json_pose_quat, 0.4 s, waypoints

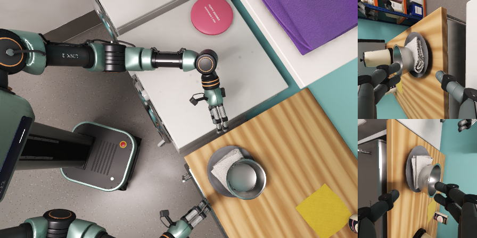R 655 -18 171, 47 68 -56, 31 47 83, 60, tips 0 -40 145, 12 37 146, -12 37 147. L 647 278 171, 43 -70 -56, -31 47 -83, 61, tips 0 41 146, 12 -37 147, -12 -37 146. Camera 545 112 1023, -5 17 -98, 96 27 0
{"right": {"position": [0.655, -0.018, 0.171], "rotation": [0.140, 0.260, 0.845, 0.445], "gripper": 0.060, "thumb": [0.000, -0.040, 0.145], "index": [0.012, 0.037, 0.146], "middle": [-0.012, 0.037, 0.147]}, "left": {"position": [0.647, 0.278, 0.171], "rotation": [0.123, -0.247, 0.849, -0.450], "gripper": 0.061, "thumb": [0.000, 0.041, 0.146], "index": [0.012, -0.037, 0.147], "middle": [-0.012, -0.037, 0.146]}}

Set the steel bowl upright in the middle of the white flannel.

{"right": {"position": [0.656, -0.020, 0.179], "rotation": [0.139, 0.257, 0.846, 0.445], "gripper": 0.058, "thumb": [0.000, -0.039, 0.145], "index": [0.012, 0.038, 0.146], "middle": [-0.012, 0.038, 0.147]}, "left": {"position": [0.646, 0.281, 0.179], "rotation": [0.122, -0.245, 0.849, -0.452], "gripper": 0.059, "thumb": [0.000, 0.039, 0.146], "index": [0.012, -0.037, 0.146], "middle": [-0.012, -0.038, 0.147]}}
